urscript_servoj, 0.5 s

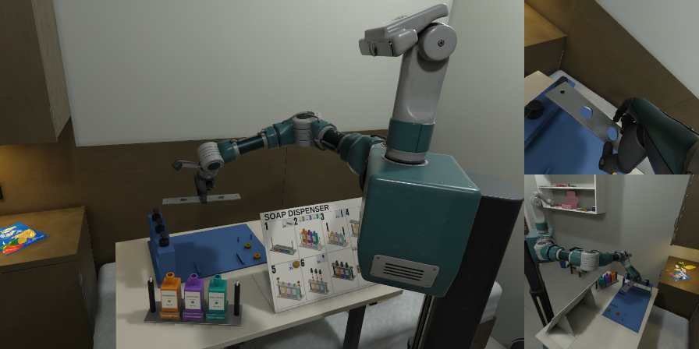R joints 96 48 -111 84 57 -76 97, 645 -330 225, 0 -1 -100, 60 -80 0, 24, tips 16 20 107, 17 74 108, 6 45 64, -10 43 57, -22 42 52. Torso joints 811. Base. Camera 137 634 741, 27 -90 -36, -95 -30 5
servoj([1.6754, 0.8396, -1.9424, 1.4597, 0.9976, -1.3189, 1.6993])
rq_move(190)
set_thumb([0.016, 0.020, 0.107])
set_index([0.017, 0.074, 0.108])
set_middle([0.006, 0.045, 0.064])
set_ring([-0.010, 0.043, 0.057])
set_little([-0.022, 0.042, 0.052])
set_torso([0.811])
set_base([0.000, 0.000, 0.0000])

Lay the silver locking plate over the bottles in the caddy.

servoj([1.6571, 0.6915, -1.9079, 1.6644, 1.0264, -1.5849, 2.0614])
rq_move(230)
set_thumb([0.017, 0.032, 0.104])
set_index([0.018, 0.063, 0.104])
set_middle([0.006, 0.045, 0.063])
set_ring([-0.010, 0.043, 0.056])
set_little([-0.022, 0.042, 0.051])
set_torso([0.812])
set_base([0.000, 0.000, 0.0004])
